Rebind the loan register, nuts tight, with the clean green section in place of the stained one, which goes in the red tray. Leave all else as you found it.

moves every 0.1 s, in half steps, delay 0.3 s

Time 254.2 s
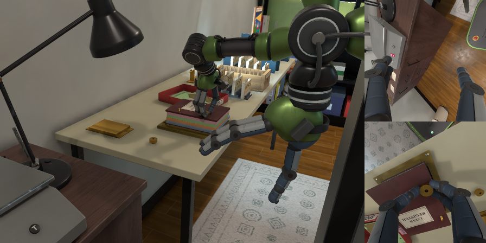C523 R523602511500600500416500445018t500483645i512517646m488518647e581526465 L526571364441581506581559494126t500575645i512426647m488426647e625501340

R497504505497392501500t500495500i500504500m500503500
R500504504499370502500t500495501i500505500m500505500
R500504504499364502500
R498504503500362500500t500503500i500496500m500494499
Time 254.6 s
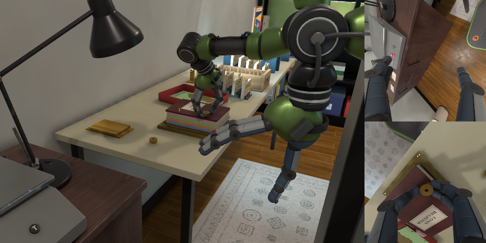C523 R523602511500600500418500443025t500479645i512520646m488521647e581526465 L526571364441581506581559494126t500575645i512426647m488426647e625501340

R496504502500362500500t500505500i500495500m500494499
R496504502499366502500m500494500
R498504503499378502500t500504500i500496500m500496500
R500504504499392502500t500502499i500498499m500498499
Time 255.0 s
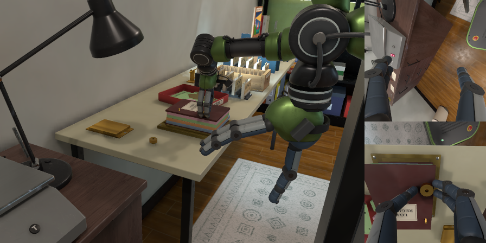C523 R523602512501600499476500403027t500477645i512521647m488522647e590525461 L526571364441581506581559494126t500575645i512426647m488426647e625501340

R500504504499414502500t500506497i500495498m500495498
R500504504501470503500t500510496i500493497m500492497
R500504504501530503500
R502502504499574502500t500508498m500493498
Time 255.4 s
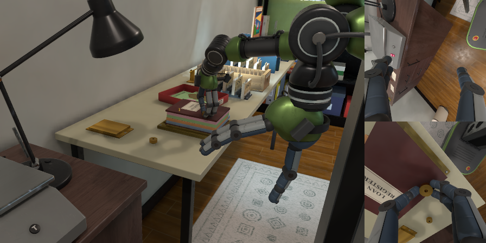C523 R522602511502600500547499411020t500481645i512518646m488518646e597522454 L526571364441581506581559494126t500575645i512426647m488426647e625501340

R502502504499602502500t500506498i500496499m500495498
R502502504502622501500
R502502504503632499500
R502502504503638499500t500507497m500494498
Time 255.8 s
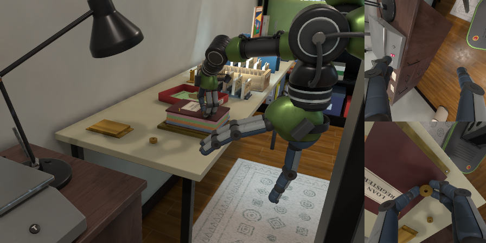C523 R522602511501600499532499405018t500482645i512516645m488517646e597522454 L526571364441581506581559494126t500575645i512426647m488426647e625501340

R502502504500638500500t500508497i500495499m500493498
R501502503498638499500t500506498i500495499m500494498
R501502503498636499500t500502500i500498500m500498500
R502502501499620497500t500499500i500501500m500501500
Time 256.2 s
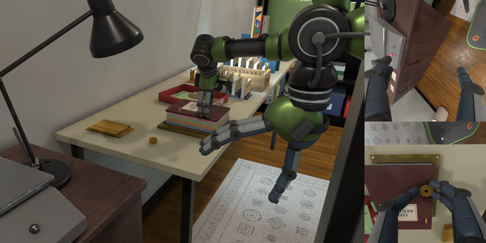C523 R523602511500600500455500411018t500482644i512517646m488517646e590525461 L526571364441581506581559494126t500575645i512426647m488426647e625501340

R501502503499544497500t500497500i500502500m500502500
R500502504498458499500t500496500i500503500m500503500
R497504505497394501500t500496500i500503499m500503499
R500504504497370501500
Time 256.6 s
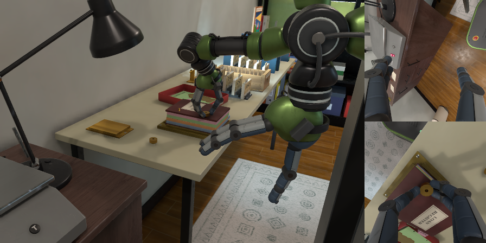C523 R523602511500600501405500468020t500482645i512518646m488519647e579526466 L526571364441581506581559494126t500575645i512426647m488426647e625501340

R500504504500364500500t500498500i500503500m500502500
R500502504500362500500t500502501i500497501m500497501
R498504503499362502500i500497501
R496504502499364502500t500503501
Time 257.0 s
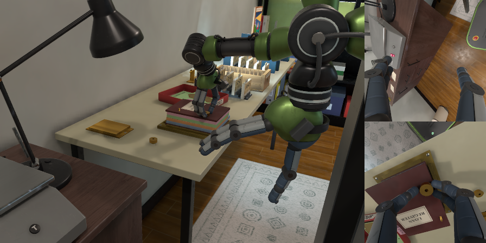C523 R523602511501600499447500415027t500478644i512521646m488522646e587525463 L526571364441581506581559494126t500575645i512426647m488426647e625501340

R498504503499378502500t500504500i500496500m500501500
R498504503499394502500t500503499i500497499m500497499
R500504504499414502500t500507497i500494498m500493498
R500504504501470503500t500511496i500492497m500490497
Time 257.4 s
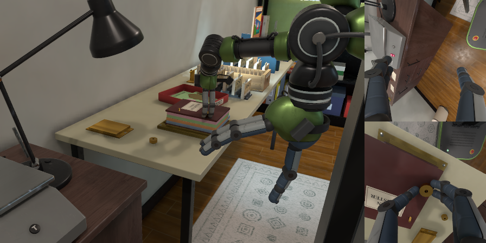C523 R523602511502600499526499403022t500480646i512518647m488519647e596522456 L526571364441581506581559494126t500575645i512426647m488426647e625501340

R500502504501528503500
R501502506502574501500i500493498
R501502506500602500500t500510496m500492497
R501502506503622499500
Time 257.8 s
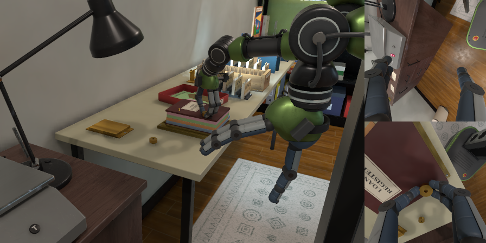C523 R522602511501600500553499415018t500482645i512516646m488518646e597522452 L526571364441581506581559494126t500575645i512426647m488426647e625501340

R501502506503634499500
R501502506503638499500
R502502504501638498500
R501502503499636497500t500507498i500495498m500493498
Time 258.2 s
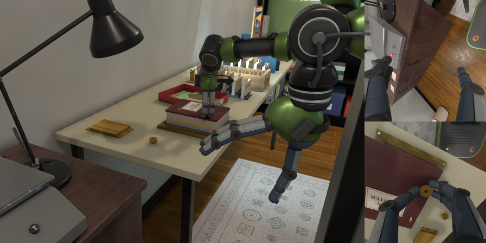C523 R523602511500600499484499401017t500483644i512515646m488518646e593524459 L526571364441581506581559494126t500575645i512426647m488426647e625501340

R501500503499636497500t500502499i500498499m500498499
R501500503499622497500t500499500i500501500m500501500
R501502503498544499500t500498500i500502500m500502500
R500502504498456499500t500497500i500503500m500503500
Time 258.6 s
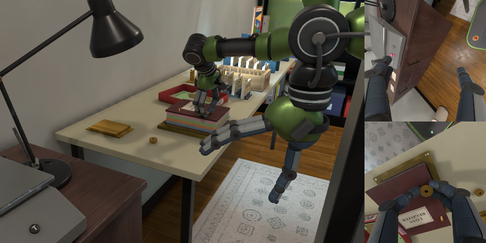C523 R523602511499600500423500437017t500483644i512516646m488518646e584526464 L526571364441581506581559494126t500575645i512426647m488426647e625501340

R500504504497392501500t500495500i500504500m500504500
R500502504498370499500t500496500
R500504504500364500500t500498500
R498504503500364500500t500502501i500497500m500496500
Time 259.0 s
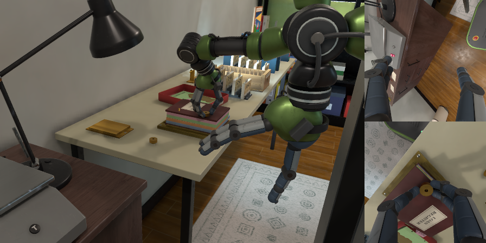C523 R523602511500600500413500451023t500480645i512519646m488521646e579526466 L526571364441581506581559494126t500575645i512426647m488426647e625501340

R498504503499364502500
R498504503499366502500t500503501i500496500m500495500
R498504503499378502500t500504500i500497500m500495500
R498504503499392502500t500503499m500498499
